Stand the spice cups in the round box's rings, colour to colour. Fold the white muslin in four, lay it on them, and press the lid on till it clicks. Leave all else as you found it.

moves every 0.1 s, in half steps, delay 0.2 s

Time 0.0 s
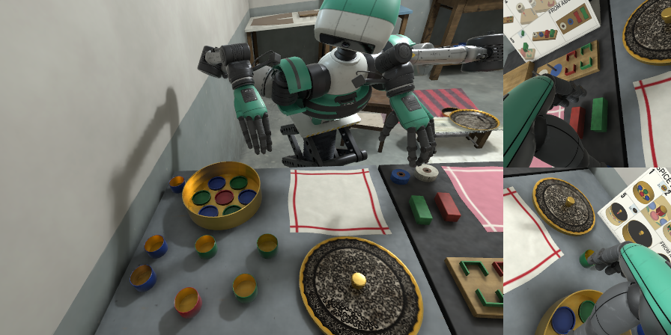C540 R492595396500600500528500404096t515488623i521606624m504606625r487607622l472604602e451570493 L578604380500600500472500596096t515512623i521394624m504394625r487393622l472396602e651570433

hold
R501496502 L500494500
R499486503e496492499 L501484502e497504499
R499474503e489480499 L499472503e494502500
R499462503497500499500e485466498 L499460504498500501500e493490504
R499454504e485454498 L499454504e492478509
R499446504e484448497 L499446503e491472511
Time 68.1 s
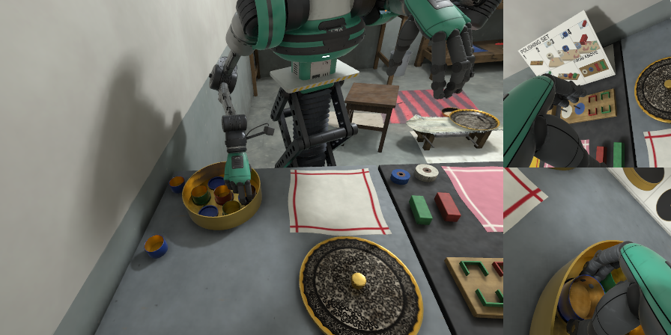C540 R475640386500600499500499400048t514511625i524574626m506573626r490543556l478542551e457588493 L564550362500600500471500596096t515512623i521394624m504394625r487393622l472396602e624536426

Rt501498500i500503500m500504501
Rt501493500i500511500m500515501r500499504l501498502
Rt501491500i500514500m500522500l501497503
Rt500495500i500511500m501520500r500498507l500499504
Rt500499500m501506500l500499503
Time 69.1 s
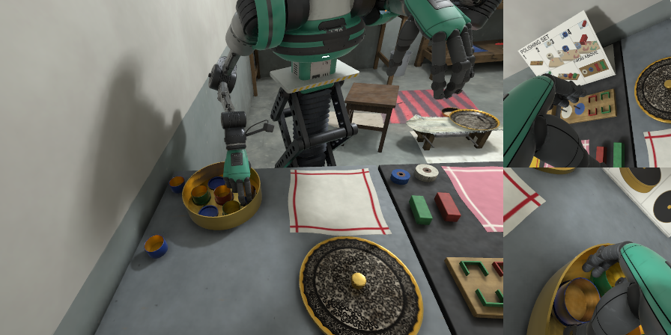C540 R475635386500600500500500400073t515503625i524590626m506591625r490541564l478539556e457587493 L564550361500600500471500596096t515512623i521394624m504394625r487393622l472396602e624536426

R427454456502526499500r500499501
R407484443502532499500l500500502
R401498437501534502500
R399500437501536502500e485508438
R399502439501536502500
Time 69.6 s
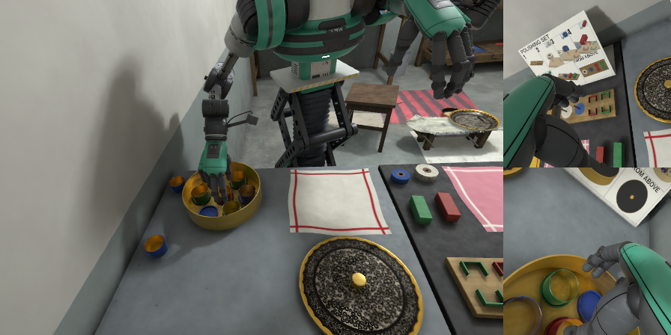C540 R460622376501600500481500402072t515503625i524590626m506590625r490540566l479539559e453589484 L564550361500600500471500596096t515512623i521394624m504394625r487393622l472396602e624536426

R399502439499536503500
R401502439499536503500
R401502439499534503500
R399502439499534503500
R402508441499534503500
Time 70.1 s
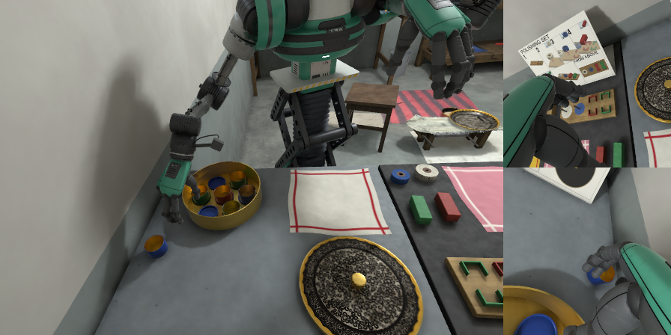C540 R435623361501600500452501412072t515503625i524590626m506590625r490540566l479539560e450590467 L564550361500600500471500596096t515512623i521394624m504394625r487393622l472396602e624536426

R406516441499534503500
R425530454501526502500
R456546472501516502500
R482544489499508503500e502500487
R495526497
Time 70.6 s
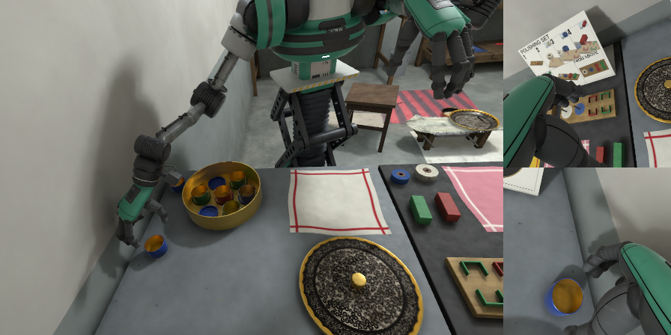C540 R412627347501600501431501428072t515503625i524590626m506590625r490540566l479539560e449587448 L564550361500600500471500596096t515512623i521394624m504394625r487393622l472396602e624536426

hold
hold
hold
R505516496t500502500i500498500m500497500
R508532493t500504500i500496500m500495500
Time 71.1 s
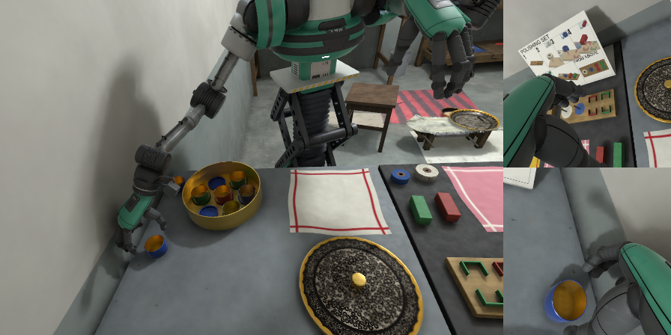C540 R411632346500600500429500429072t515503625i524590626m506590625r490540566l479539560e449587446 L564550361500600500471500596096t515512623i521394624m504394625r487393622l472396602e624537426

R508542493i500496500m500495500
R505536496t500504500i500496500m500495500
R502522499t500503500i500495500m500495500
Rt500504500m500495500
Ri500495500m500495500
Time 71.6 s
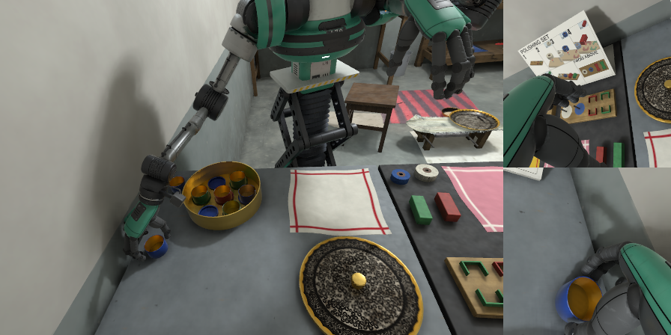C540 R412640345500600500429500429062t515508625i524585626m506584625r490540566l479539560e451588445 L564550361500600500471500596096t515512623i521394624m504394625r487393622l472396602e624537426

Rt500504500i500495500m500495500
Rt500504500i500495500m500495500
Rt500504500i500495500m500495500
Rt500499500i500495500m500495500
Ri500495500m500500499
Rt500505499i500499499m500499499
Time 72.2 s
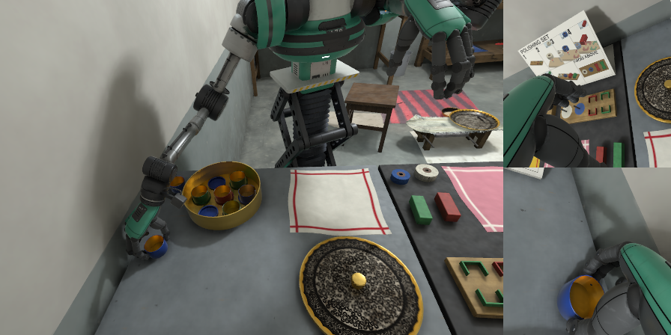C540 R412640345500600500429500429049t515512625i524577626m506576626r490540566l479539560e451588445 L564550361500600500471500596096t515512623i521394624m504394625r487393622l472396602e624537426

Rt501512499i500499499m500498499r500500498l500500498
Rt501515498i499497499m500494499r500500497l501500497
R500494500t501512499i499495500
R500472500t500512499i499493500m500492499r500500497l501501497
R501444502m500492498r500500497
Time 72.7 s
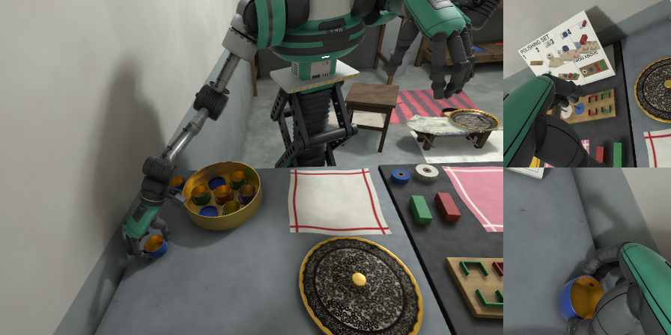C540 R412640345500600500429500429047t515514624i524576625m506576625r490540564l479539558e451588445 L564550361500600500471500596096t515512623i521394624m504394625r487393622l472396602e624537426

R505414511500502500500l500500498
R512404526500504500500i499495499r500500497l500500498
R532426555500510500500
R551462585502518499500r500501497l500501498
R561492602502522499500
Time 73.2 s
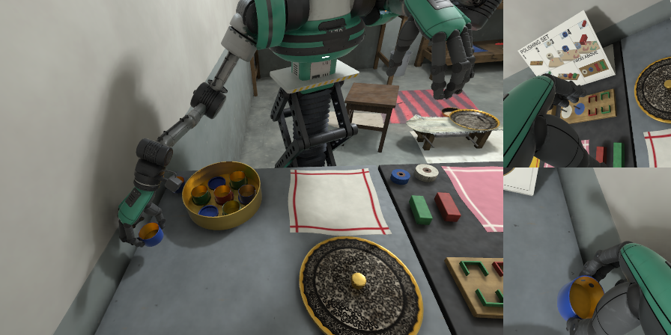C540 R414625347500600499428500430047t515513624i524575626m506575625r490540560l479540555e449587448 L564550361500600500471500596096t515512623i521394624m504394625r487393622l472396602e624537426

R562500604502522499500
R562506606502522499500i500495499r499501498l500501498
R562506606502522499500e541516590
R564508606502522499500e543510589
R564506606502522499500r500502499e546504588
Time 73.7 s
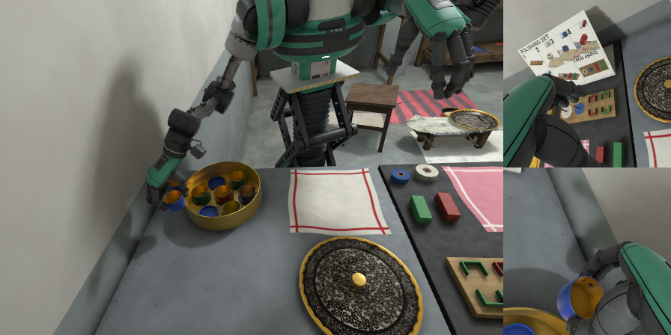C540 R427621371499600499418499443047t515513624i524575625m506574625r490541557l479541552e455594468 L564550361500600500471500596096t515512623i521394624m504394625r487393622l472396602e624537426

R564508606501522497500e549496590
R561506602501522497500e522476592
R550506587502518499500e491458580
R538504568502514499500e485462559
R523504539502508499500e496478533
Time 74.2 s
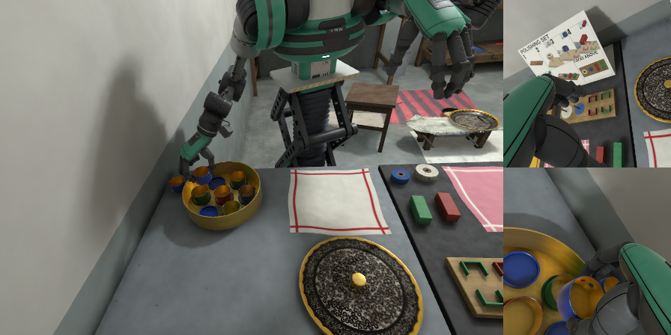C540 R443622397500600499409500460046t515513624i524574625m506574625r490543556l478541551e465593491 L564550361500600500471500596096t515512623i521394624m504394625r487393622l472396602e624536426

hold
hold
hold
R500498500
R498512501
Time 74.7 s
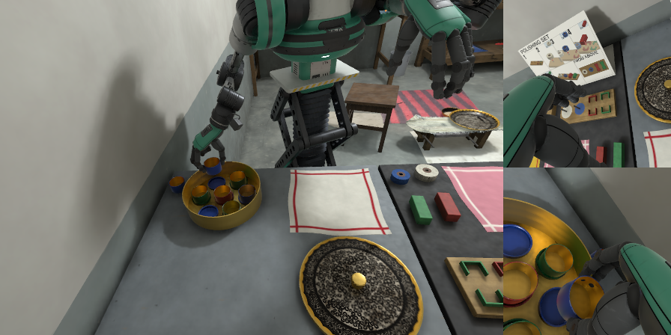C540 R448623406500600500406500466046t515513624i524574625m506574625r490543556l478541551e464588499 L564550361500600500471500596096t515512623i521394624m504394625r487393622l472396602e624536426

R497538499
R497560499
R499568498e493494504
R500560500e488492502
R498544501
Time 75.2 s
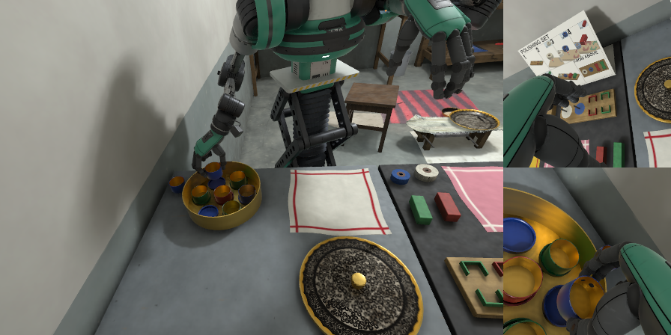C540 R448630406500600500406500466046t515513624i524574625m506574625r490543556l478541551e465589499 L564550361500600500471500596096t515512623i521394624m504394625r487393622l472396602e624536426

R501526502
R501512502
hold
hold
hold
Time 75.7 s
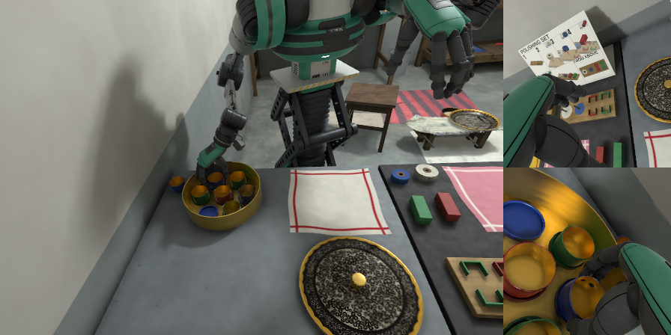C540 R447639405500600500406500466046t515513624i524575625m506575625r490543556l478541551e464588500 L564550362500600500471500596096t515512623i521394624m504394625r487393622l472396602e624536426

Rt501510499i499497500m500495499
Rt500503500i500499500m500498500
Rt500499500i500501500m500501500
Ri500501500m500501500
Rt500498500i500502500m500502500
R500500500t500498500i500503500m500502500
Rt500495500i500507500m500508500r500499501l500499501
Rt500490500i500512500m500513500r500499502l501497503
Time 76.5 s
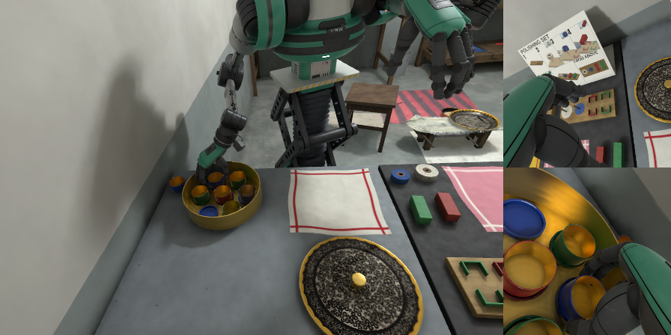C540 R447640406500600500406500466051t515511624i524577625m506576625r490543556l478541551e464588500 L564550361500600500471500596096t515512623i521394624m504394625r487393622l472396602e624536426

Rt500493500i500511500r500498506l500499504
Rm500507500r500499504l500499503
Rl500500505
Rr500498503
R500494500t500501500r500498503l501500504
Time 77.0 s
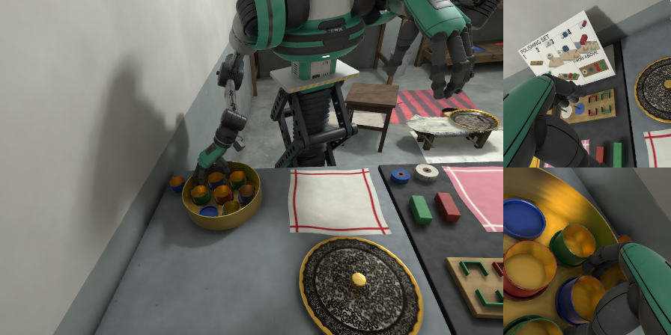C540 R447640406500600500406500466072t515503624i524590625m507590625r490541561l478539555e464588500 L564550361500600500471500596096t515512623i521394624m504394625r487393622l472396602e624536426

R500472500r500499503
R497444499r500500502
R489420491500494500500e477492494
R475414481500486500500r500501501e465488488
R456440468500474500500r500501501e457482484
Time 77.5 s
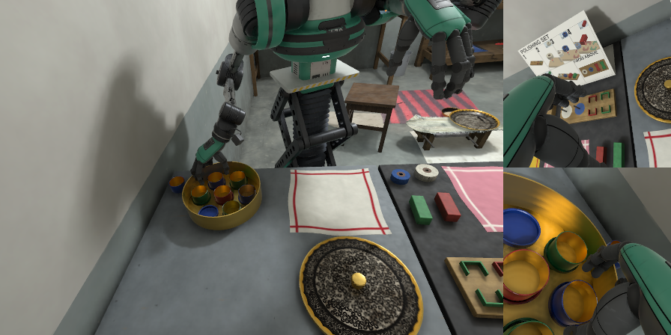C540 R447633405500600500406500465072t514503624i524590625m507590625r490539564l479539559e464588500 L564550361500600500471500596096t515512623i521394624m504394625r487393622l472396602e624536426

R442474455500464500500r500501501e455480485
R435498453500460500500e456476486
R434502456500460500500e458474488
R436504470500460500500e464468499
R437504486500460500500
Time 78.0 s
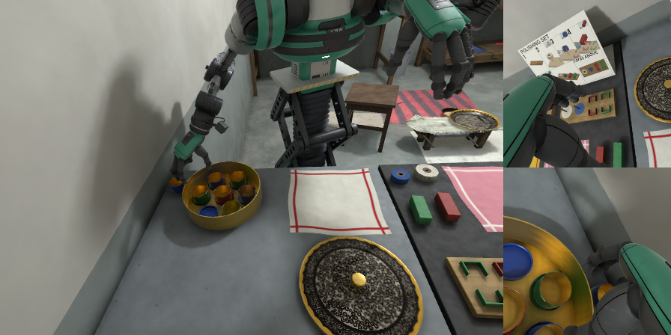C540 R435623396500600501419500442072t515503624i524590625m507590625r490540566l479539559e453583496 L564550361500600500471500596096t515512623i521394624m504394625r487393622l472396602e624537426

R439504513497460499500e487464531
R442504535497460499500e512478545
R447512558497460499500e537496551
R452520567498464501500e549508543
R466538552500474500500e539510530
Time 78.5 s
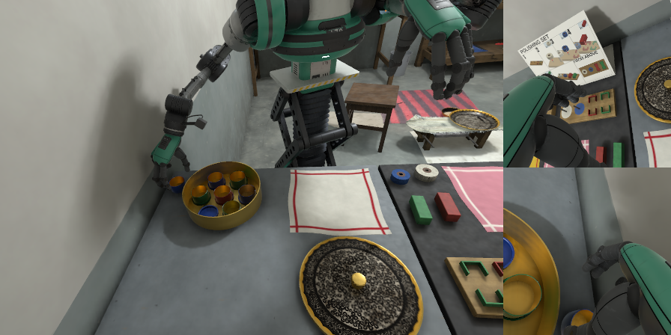C540 R420624397500600500444501417072t515503624i524590625m507590625r490540566l479539559e448576500 L564550361500600500471500596096t515512623i521394624m504394625r487393622l472396602e624537426

R482548529500486500500
R495538510500494500500
hold
hold
hold
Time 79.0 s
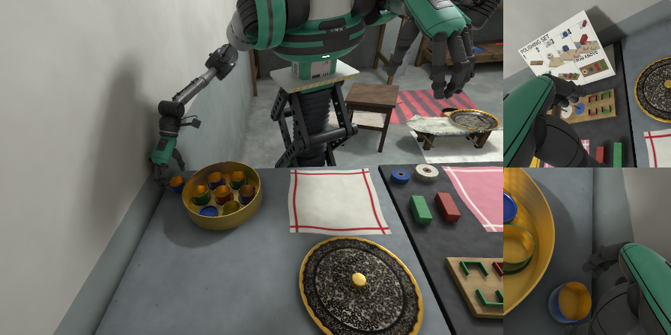C540 R414632406500600500458500409072t515503624i524590625m507590625r490540566l479539559e455577506 L564550361500600500471500596096t515512623i521394624m504394625r487393622l472396602e624536426

R496518499t500503500i500497500m500497500
R493534498t500505500i500495500m500495500
R494542500m500495500
R496538499t500504500i500495500m500495500
R496526501t500504500i500495500m500495500
R496514501t500504500i500495500m500495500
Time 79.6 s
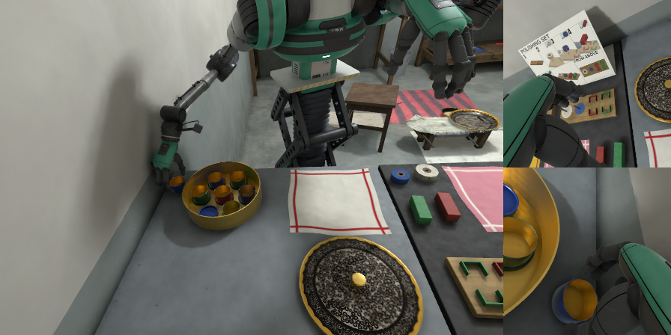C540 R414636405498600500458499409064t515507624i524586625m506586625r490540566l479539560e456579505 L564550361500600500471500596096t515512623i521394624m504394625r487393622l472396602e624536426

Rt500504500i500495500m500495500
Rt500504500i500495500m500495500
Rt500504500i500495500m500495500
Rt500504500i500495500m500495500
Rt500501500i499499500m500499500
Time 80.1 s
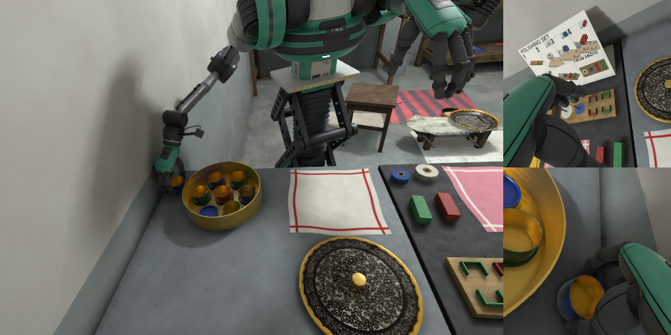C540 R414640405498600500458499409051t515513624i524578625m506579625r490540566l479539560e457580504 L564550361500600500471500596096t515512623i521394624m504394625r487393622l472396602e624536426

Rt501506499i499498499m500499499r500500499l500500499
Rt501511499i499496499m500497499r500500497l500500497
Rt501513499i500495499m500496499
Ri500493500m500494499r500500497
R496496501r500500497l501501498
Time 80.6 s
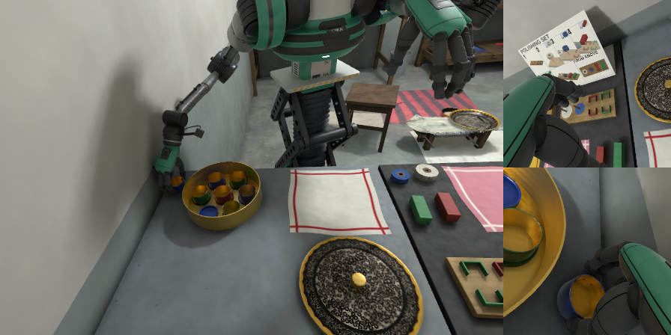C540 R414640405498600500458499409048t515514624i524577625m506577625r490540564l479539558e457580504 L564550361500600500471500596096t515512623i521394624m504394625r487393622l472396602e624536426

R494474502l501501498
R494446500i499493499r500500497l501501498
R496412495499496498500r500500497l500500498e489488504
R501398491499492498500e489494497
R515422481499480496500t500512498i499494499r500501498l500500498e480492489
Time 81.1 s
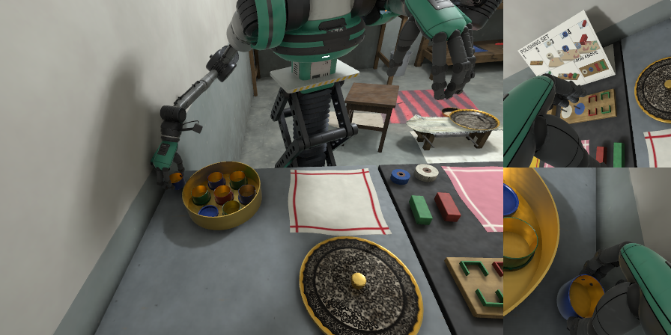C540 R414633405499600500458500409047t515514625i524576626m507576625r491540560l479540554e456578505 L564550361500600500471500596096t515512623i521394624m504394625r487393622l472396602e624536426

R526458469501468496500e470486484
R532486463501460497500
R534498462500460500500r499501499l500501499
R537502463500460500500
R535502464499460498500
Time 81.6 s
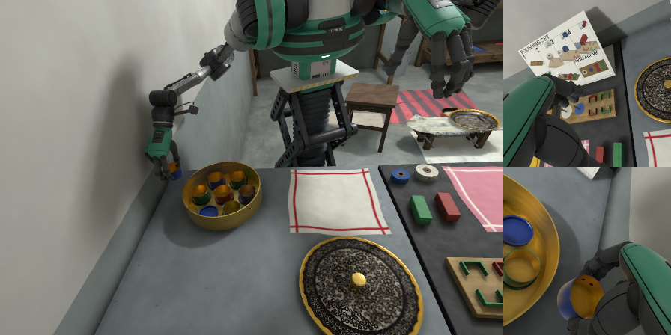C540 R419620399500600500481500402047t514514624i524576626m507576625r491541557l479540552e451576503 L564550361500600500471500596096t515512623i521394624m504394625r487393622l472396602e624536426

R534502462499460498500r500501499l500501499
R532504463499462498500
R534502462500462500500
R535502464500460500500
R535502464500460500500
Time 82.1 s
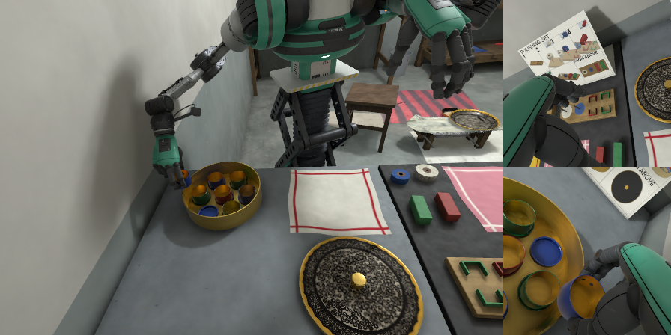C540 R428622390500600500515500401047t514514624i524576626m507576625r490542556l478542551e444574495 L564550361500600500471500596096t515512623i521394624m504394625r487393622l472396602e624536426

R534502462500460500500
R535502464500460500500
R532502463499462498500
R533502465499462498500
R533502465500462500500
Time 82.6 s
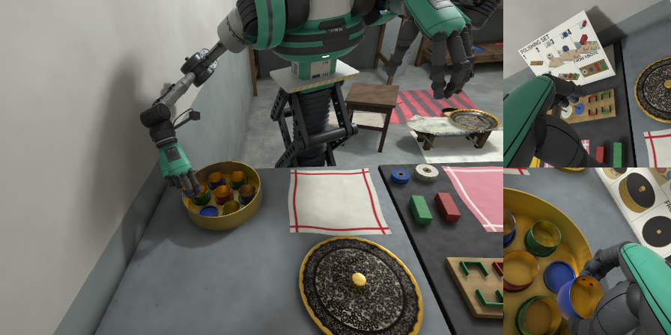C540 R437622381500600500548501412047t514514624i524576626m507576625r490542556l478542551e437573483 L564550361500600500471500596096t515512623i521394624m504394625r487393622l472396602e624536426

R528502470500468500500
R522500476500476500500
R513500488499486498500
hold
hold
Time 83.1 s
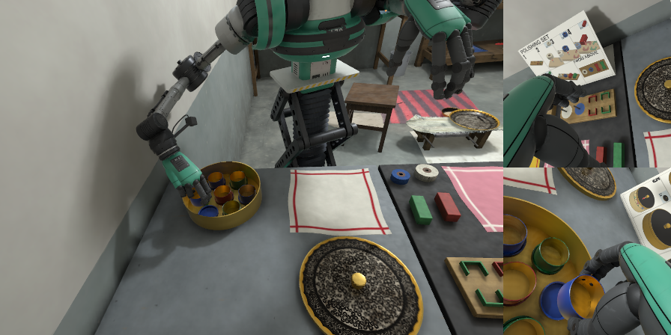C540 R444623373500600501570501429047t514514624i524576626m507576625r490542556l478542551e433571471 L564550361500600500471500596096t515512623i521394624m504394625r487393622l472396602e624536426

hold
R506524500e500500500
R514550498
R512568498
R506564498
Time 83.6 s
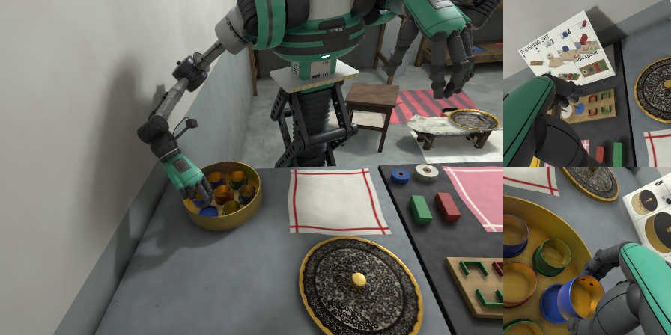C540 R445626373501600500571500429047t514514624i524576626m507576625r490542556l478542551e433571470 L564550361500600500471500596096t515512623i521394624m504394625r487393622l472396602e624536426

R500552500
R501536502
R501518502
hold
hold
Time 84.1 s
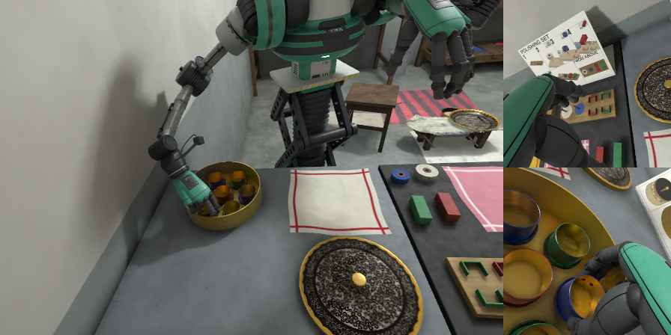C540 R446639372501600500571500429047t514514624i524576625m507576625r490542556l478542551e435575468 L564550361500600500471500596096t515512623i521394624m504394625r487393622l472396602e624536426

hold
R500504500501500502500t502509499i500496499m499496499
Rt500503500i500499500m500499500
Rt500499500i500501500m500501500
Ri500502500m500502500
Rt500498500i500502500m500502500
